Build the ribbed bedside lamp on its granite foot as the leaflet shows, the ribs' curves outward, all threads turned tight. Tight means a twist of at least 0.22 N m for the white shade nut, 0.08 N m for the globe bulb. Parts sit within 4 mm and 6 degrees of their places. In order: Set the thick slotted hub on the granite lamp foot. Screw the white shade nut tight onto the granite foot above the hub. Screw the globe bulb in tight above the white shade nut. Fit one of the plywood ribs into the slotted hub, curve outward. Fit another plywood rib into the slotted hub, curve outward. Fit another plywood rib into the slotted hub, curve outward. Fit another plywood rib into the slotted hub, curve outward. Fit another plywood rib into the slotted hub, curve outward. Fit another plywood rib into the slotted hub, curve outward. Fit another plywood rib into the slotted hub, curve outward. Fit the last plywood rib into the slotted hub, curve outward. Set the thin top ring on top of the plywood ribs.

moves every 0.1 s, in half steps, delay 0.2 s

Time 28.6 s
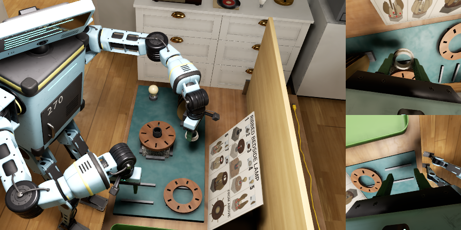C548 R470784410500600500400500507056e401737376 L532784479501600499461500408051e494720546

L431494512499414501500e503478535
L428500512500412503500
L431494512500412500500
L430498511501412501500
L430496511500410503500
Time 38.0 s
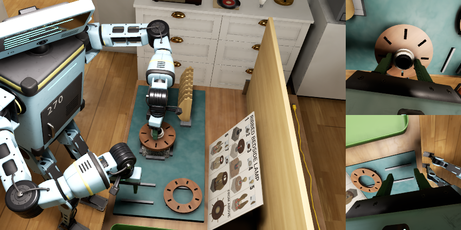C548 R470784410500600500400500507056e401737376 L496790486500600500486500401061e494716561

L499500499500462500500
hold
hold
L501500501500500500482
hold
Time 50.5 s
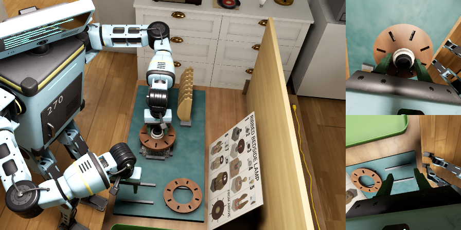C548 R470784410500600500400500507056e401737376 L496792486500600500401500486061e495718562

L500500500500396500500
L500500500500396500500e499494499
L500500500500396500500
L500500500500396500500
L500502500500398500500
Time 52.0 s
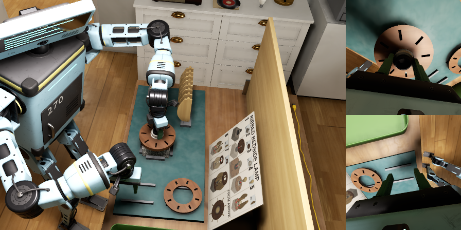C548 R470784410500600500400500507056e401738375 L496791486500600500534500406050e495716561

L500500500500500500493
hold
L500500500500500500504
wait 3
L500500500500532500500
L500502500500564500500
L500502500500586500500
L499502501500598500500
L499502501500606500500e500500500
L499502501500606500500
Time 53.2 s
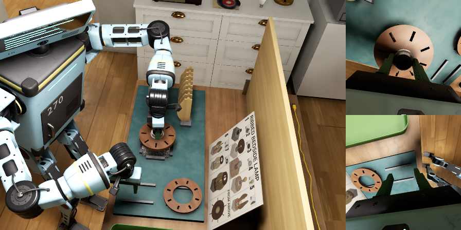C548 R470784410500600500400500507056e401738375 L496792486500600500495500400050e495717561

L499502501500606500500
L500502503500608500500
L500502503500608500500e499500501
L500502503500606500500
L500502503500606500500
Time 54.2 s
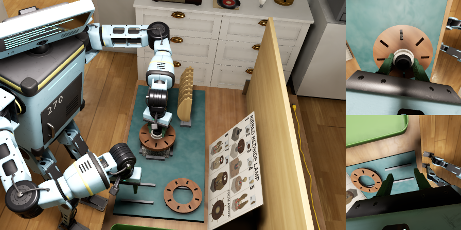C548 R470784410500600500400500507056e401737376 L496792486500600499410501544050e495719562

L503502503500606500500
L503502503500604500500
L503502503500588500500e500496500
L504502501500570500500
L504502501500548500500
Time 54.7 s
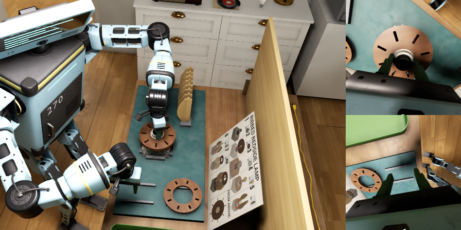C548 R470784410500600500400500507056e401737376 L496792486500600499488501599050e495719562

L503502500500534500500
L503500500500528500500
L503500500500526500500
L503500500500526500500
L503500500499526499500
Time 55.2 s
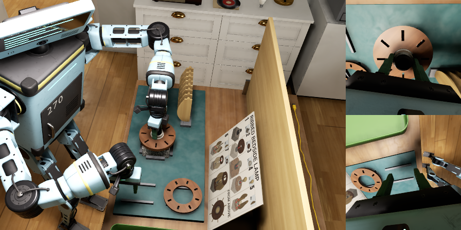C548 R470784410500600500400500507056e401737376 L496792486500600500533500594050e495719562

L500500500500500500500
hold
hold
hold
hold
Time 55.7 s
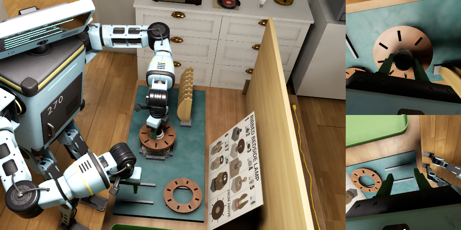C548 R470784410500600500400500507056e401737376 L496792486500600500542500591050e495719562

L500500500500498500490
hold
hold
L500500500500502500500
L500500500500508500500
L500500500500510500500
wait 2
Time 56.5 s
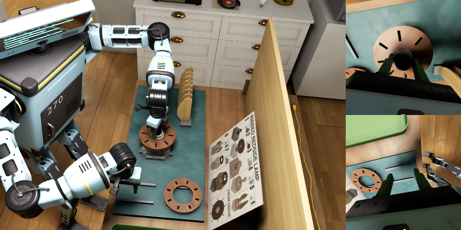C548 R470784410500600500400500507056e401737376 L496792486500600500543500590049e495719562

L500500500500504500513
hold
L500500500500504500500
hold
L500498500500498500500
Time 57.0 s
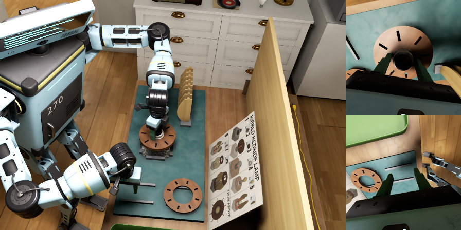C548 R470784410500600500400500507056e401737376 L496792486500600500546500589062e495719562

L500488500500488500500
L500474500500474500500
L500454500500456500500
L502444504501440499515
L499454521501436499500
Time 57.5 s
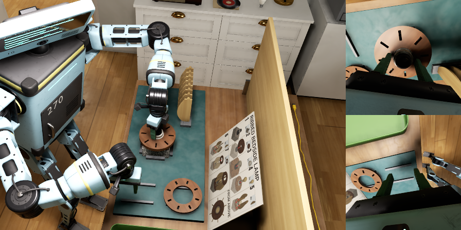C548 R470784410500600500400500507056e401737376 L496789486500600500538500593062e495718562

L496474545500436500500e494478544
L494486574500424500500e490482572
L492490596500412500500e483490594
L491490609500402500500e474496607
L489492611501400501500e465500610
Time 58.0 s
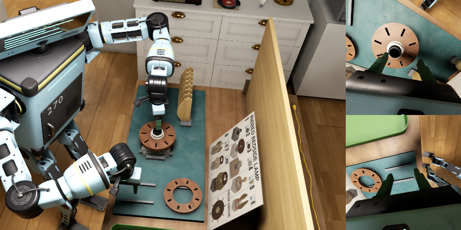C548 R470784410500600500400500507056e401737376 L495779495500600500478500597077e493711572

L489490611501398501500e457502607
L489494614501398501500e447510612
L491492612500398500500e437514608
L491490612501398499500
L489492611503398500500
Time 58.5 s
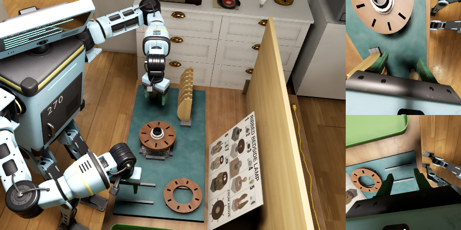C548 R470785410500600500400500507056e401737376 L493777526500600500408500540077e483712602

L491494609501400501500
L492494599501410501500
L494496585501424501500
L496504560503446500500
L497518535503466500500
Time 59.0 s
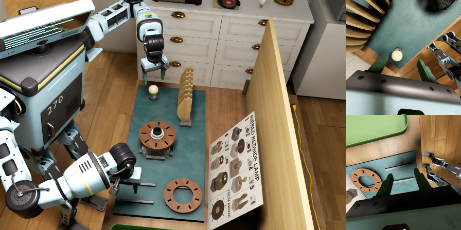C548 R470784410500600500400500507056e401737376 L490775555500600500413500451077e461720627

L498546517501482501500
L499570507500494500500
L500574503
L501564501
L500548500
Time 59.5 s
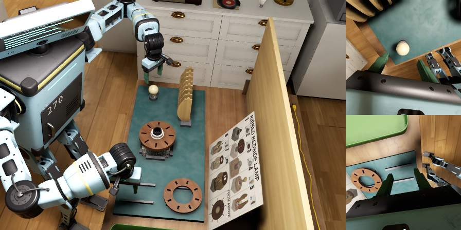C548 R470784410500600500400500507056e401737376 L489784564500600500432500427077e453724632

L500534500
L500518500
hold
hold
L500510500
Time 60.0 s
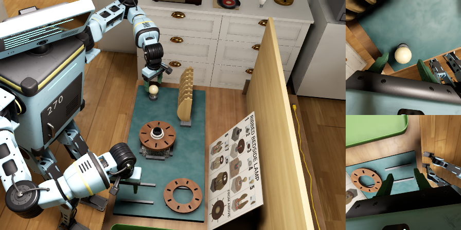C548 R470784410500600500400500507056e401737376 L490796564500600500432500427077e454725631

L501522501
L501532501
L503538500
L503534500
L500526500500498500467
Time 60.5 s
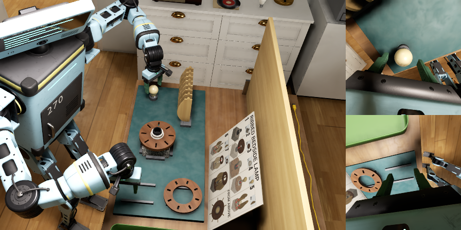C548 R470784410500600500400500507056e401737376 L490800565500600500432500427077e455725631

L500514500
L500504500
L500500500
hold
hold
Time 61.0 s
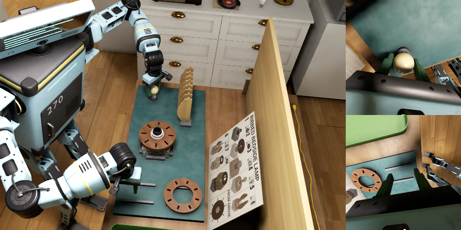C548 R470784410500600500400500507056e401737376 L490806565500600500432500427049e457726630

L500498500500500500495
L500482500500498500500
L501460499500494500500
L501434496500490500500
L500416492500484500500
L502418477501474501500
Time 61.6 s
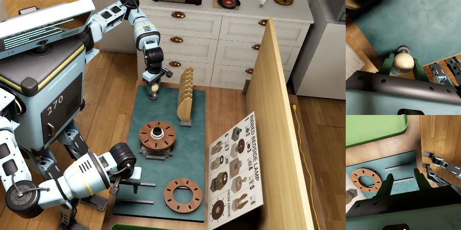C548 R470784410500600500400500507056e401737376 L490800564500600500434500425048e456725631

L504432457501464501500
L508454430501450501500e564470456
L510468411500438500500e577460438
L511474401501432499500
L508476395500428500500
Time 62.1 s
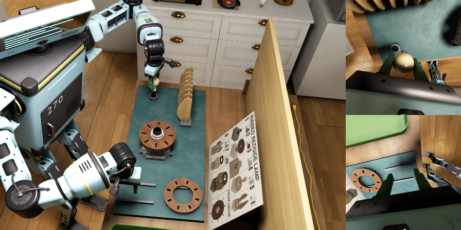C548 R470785410500600500400500507056e401737376 L491782553500600500464500407048e462721626

L508474392500428500500
L508474392500426500500
L509478394500426500500e553466399
L509482394500426500500e544464398
L509486391500426497500e538474393
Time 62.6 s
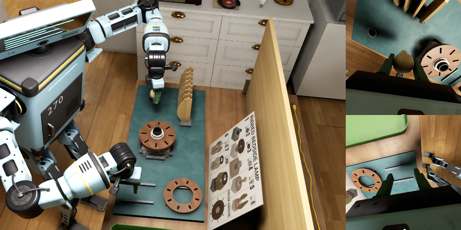C548 R470784410500600500400500507056e401738376 L493775524499600501529501404048e482711603

L509496391500428497500e531486394
L509502394499432499500e524490396
L510502402499438499500
L506504426500452500500
L503500453500468500500
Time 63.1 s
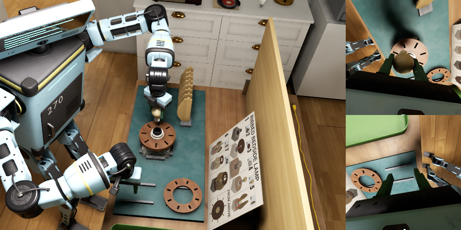C548 R470784410500600500400500507056e401737376 L496773495500600500582500443048e492705574

L502500480499484499500
hold
L501500501
hold
hold
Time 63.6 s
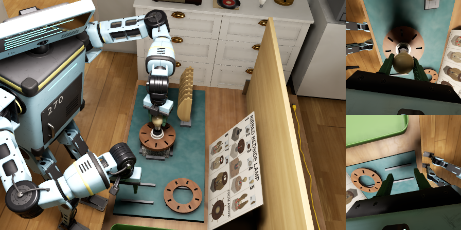C548 R470784410500600500400500507056e401737376 L496773486500600500592500461048e493705562

L500504500
L500508500
L500510500
L500510500
L500512500
L499512501
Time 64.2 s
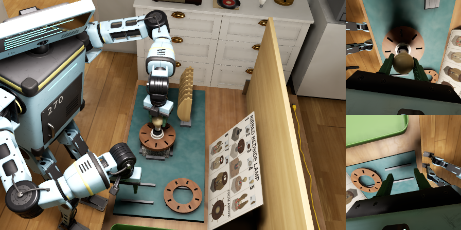C548 R470784410500600500400500507056e401737376 L496775486500600500592500460048e493705562

L499510501
L500510500
L500510500
L501512501
L501510501
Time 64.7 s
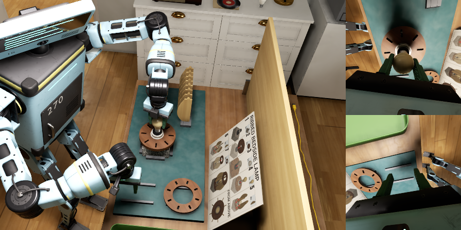C548 R470784410500600500400500507056e401737376 L496778486500600500592500460048e493707562

L501510501
hold
L501500501
hold
hold
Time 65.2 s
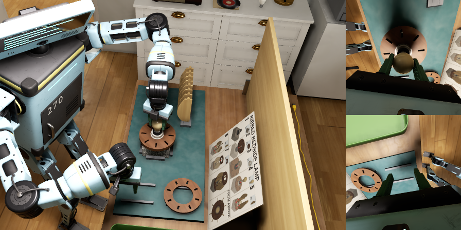C548 R470784410500600500400500507056e401737376 L496780486500600500592500460048e494708562

hold
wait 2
L503500500500530500500
L503500500500562500500
L503500500500586500500
L503500500500598500500
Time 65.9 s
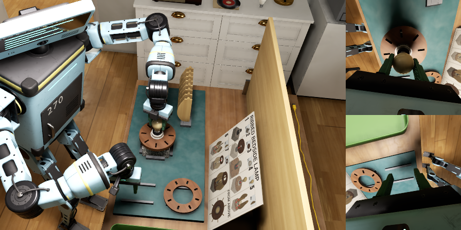C548 R470784410500600500400500507056e401737376 L496780486500600500588500453048e494708562

L501500501500604500500
L501500501500606500500e501504501
L501500501501604501500
L501500501501604501500
L501500501500606500500
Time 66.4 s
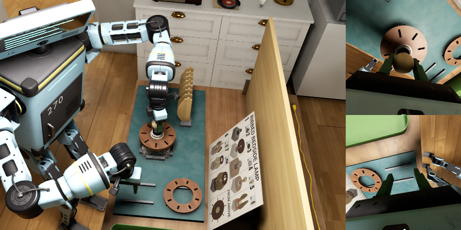C548 R470784410500600500400500507056e401738375 L496780486500600500518500402048e494711562

L501500501500604500500e499502501
L501500501501604501500
L501500501501604501500
L503500503500606500500
L503500503499604501500
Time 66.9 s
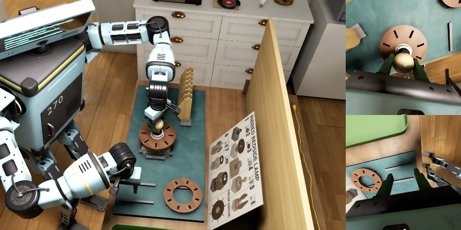C548 R470784410500600500400500507056e401737376 L496780486500600500429500430048e494712562

L503500503499604501500e500502503
L503500503500604503500
L503500503501604501500
L503500503501604501500
L503500503500604503500
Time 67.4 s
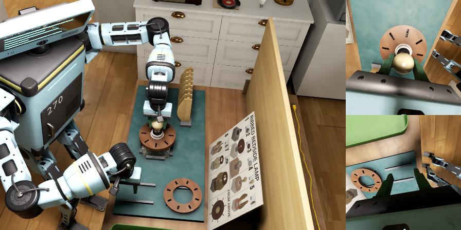C548 R470784410500600500400500507056e401737376 L496780486501600500402501520048e494714563

L503500503500604503500e501500501
L503500503501606501500
L503500503501604501500
L503500503501604501500
L503500503503604500500
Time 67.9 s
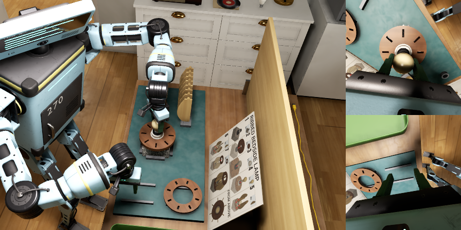C548 R470785410500600500400500507056e401738375 L496780486500600499462501592048e495715563

L504500501501604499500e500498497
L504500501500604500500
L504500501501606501500
L504500501500602500500
L504500501500586500500
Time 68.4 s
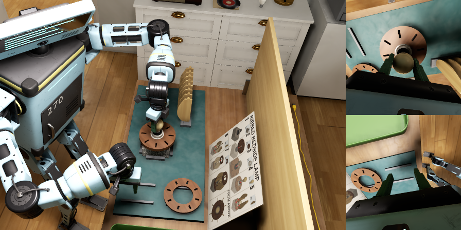C548 R470784410500600500400500507056e401738375 L496781486500600500555500583048e495717564

L503500500500568500510e499496499
L503500500500538500500
hold
hold
L500500500500496500500
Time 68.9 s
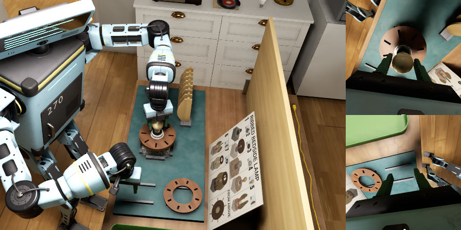C548 R470784410500600500400500507056e401737376 L496780486500600500596500528058e495717563

L500498500500470500500
L500500500500440500500
L500500500501416499500
L500500500501402499500
L500500500500396500500e500492500
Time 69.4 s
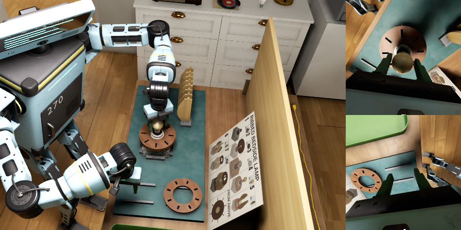C548 R470784410500600500400500507056e401737376 L496781486500600500587500548058e495717563

L500500500499396499500
L500498500501396499500
L500498500500396500500
L500500500500396500500
L500500500501394499500e500492500
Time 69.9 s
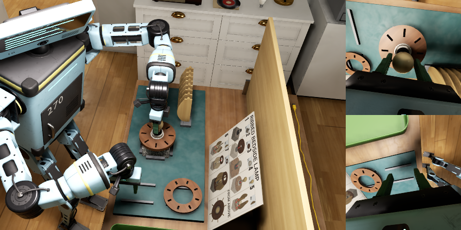C548 R470784410500600500400500507056e401738375 L496781486500600501512499599058e495716563

L500500500501394499500
L500500500499396499500
L500500500499396499500
L500500500500396500500e499492499
L500500500500394500500
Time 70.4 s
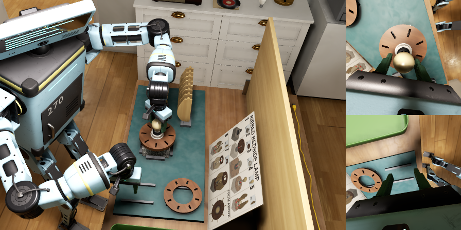C548 R470784410500600500400500507056e401738375 L496781486500600500424500565058e495715563

L500500500501396499500
L500502500501394499500
L500500500500396500500e499490499
L500498500500396500500
L500498500500398500500
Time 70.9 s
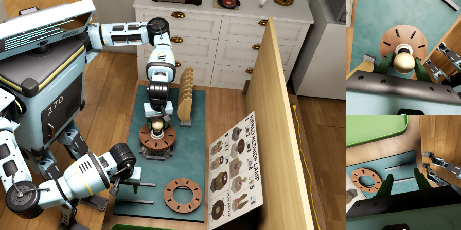C548 R470784410500600500400500507056e401738375 L496781486500600500404500473058e495714563

L500502500501412499500
L500500500501432499500
L500500500500462500500
hold
L500500500500498500500
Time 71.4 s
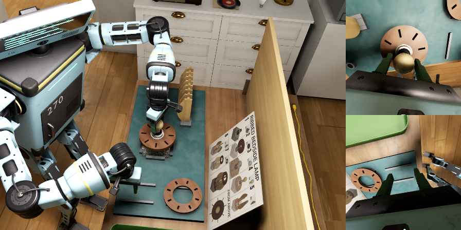C548 R470784410500600500400500507056e401738376 L496781486500600500456500410058e494712562

L500500500500500500486
hold
hold
hold
hold
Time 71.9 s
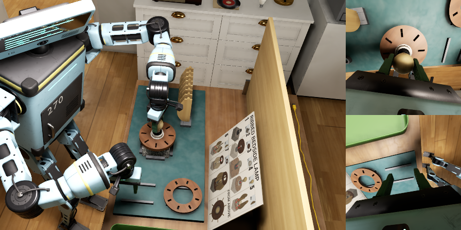C548 R470784410500600500400500507056e401737376 L496781486500600500461500408049e494712563

L500500503501500499496
hold
hold
L500500503500530500500
L500500503500564500500
L500500503500588500500e500500500
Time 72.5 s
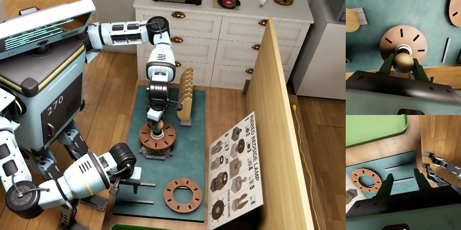C548 R470784410500600500400500507056e401737376 L496781486500600500461500408048e494712563

L500500503501600501500
L500500503501604501500
L502500504500604500500
L502500504499606501500
L502500504499606501500e500502503
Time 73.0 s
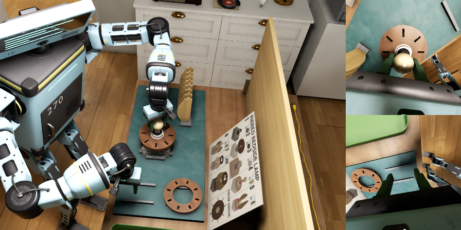C548 R470784410500600500400500507056e401737376 L496781486500600500407500462048e494714562

L502500504501606501500
L504500504501606501500
L504500504501608501500
L504500504501608501500e500502503
L504500504501606501500
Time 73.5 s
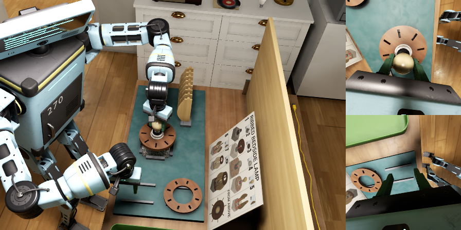C548 R470784410500600500400500507056e401737376 L496781486500600500417500555048e495715563

L504500504501606501500
L506500503501606501500
L506500503501606501500e500500500
L506500503500606500500
L504500501500606500500
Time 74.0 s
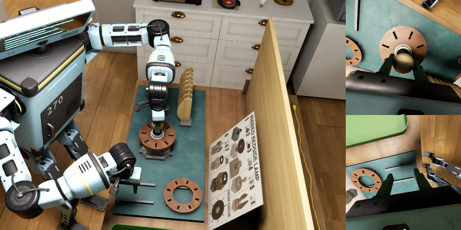C548 R470784410500600500400500507056e401737376 L496781486500600500501500600048e495717563

L506500500500604500500
L506500500500602500500e500500500
L506500500500590500500
L504500498500568500510
L504500498499540501500
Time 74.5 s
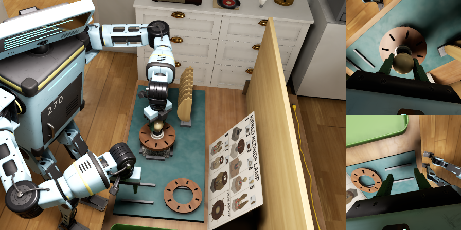C548 R470784410500600500400500507056e401737376 L496781487500600501583500556048e495717563

hold
hold
L497500500500496500500
L499500501501470499500
L500500500501440499500
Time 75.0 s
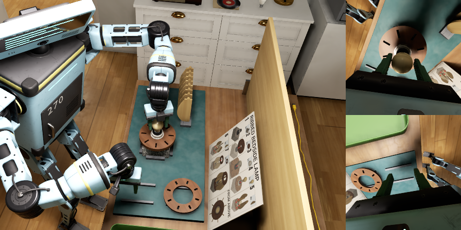C548 R470784410500600500400500507056e401737376 L497781486500600500596500526058e495718563

L501500499500416500500e500492500
L500500500499402499500
L500498500501398499500
L500498500500398500500
L500500500500396500500
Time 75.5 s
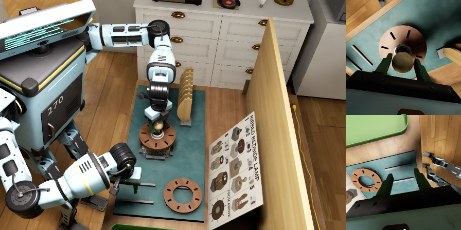C548 R470785410500600500400500507056e401738375 L496781486500600500566500576058e495717563

L500502500500396500500e499492499
L500500500501396499500
L500498500501394499500
L500502500500396500500
L500500500499396499500
